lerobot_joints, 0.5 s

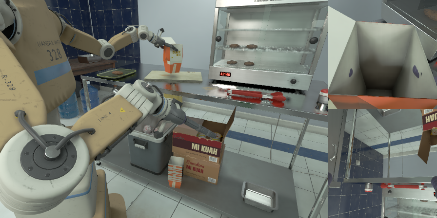R joints 32 43 -51 117 -17 -57 -21, 509 -198 886, 80 20 -56, -24 97 0, 126, tips 0 -75 146, 0 74 147. L joints 55 37 0 64 -39 -47 139, 672 551 1056, 86 20 -47, 27 -96 9, 79, tips 0 48 146, 0 -48 147. Torso joints 483. Camera 257 -680 1171, 26 88 -39, 96 -28 0
{"right_j1.pos": 31.9, "right_j2.pos": 42.6, "right_j3.pos": -50.6, "right_j4.pos": 116.7, "right_j5.pos": -16.7, "right_j6.pos": -57.3, "right_j7.pos": -20.6, "right_grip.pos": 100, "right_thumb_x.pos": 0.0, "right_thumb_y.pos": -74.9, "right_thumb_z.pos": 146.3, "right_index_x.pos": 0.0, "right_index_y.pos": 74.0, "right_index_z.pos": 146.8, "left_j1.pos": 54.6, "left_j2.pos": 37.2, "left_j3.pos": 0.1, "left_j4.pos": 63.7, "left_j5.pos": -39.3, "left_j6.pos": -47.2, "left_j7.pos": 138.5, "left_grip.pos": 63, "left_thumb_x.pos": 0.0, "left_thumb_y.pos": 48.4, "left_thumb_z.pos": 145.8, "left_index_x.pos": 0.0, "left_index_y.pos": -47.7, "left_index_z.pos": 146.7, "t1.pos": 482.6}

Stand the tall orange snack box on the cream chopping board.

{"right_j1.pos": 31.9, "right_j2.pos": 42.6, "right_j3.pos": -50.6, "right_j4.pos": 116.7, "right_j5.pos": -16.7, "right_j6.pos": -57.3, "right_j7.pos": -20.6, "right_grip.pos": 100, "right_thumb_x.pos": 0.0, "right_thumb_y.pos": -74.9, "right_thumb_z.pos": 146.3, "right_index_x.pos": 0.0, "right_index_y.pos": 73.9, "right_index_z.pos": 146.9, "left_j1.pos": 53.3, "left_j2.pos": 37.1, "left_j3.pos": -2.6, "left_j4.pos": 59.2, "left_j5.pos": -31.4, "left_j6.pos": -43.6, "left_j7.pos": 134.9, "left_grip.pos": 51, "left_thumb_x.pos": 0.0, "left_thumb_y.pos": 21.1, "left_thumb_z.pos": 142.2, "left_index_x.pos": 0.0, "left_index_y.pos": -1.5, "left_index_z.pos": 135.2, "t1.pos": 482.6}
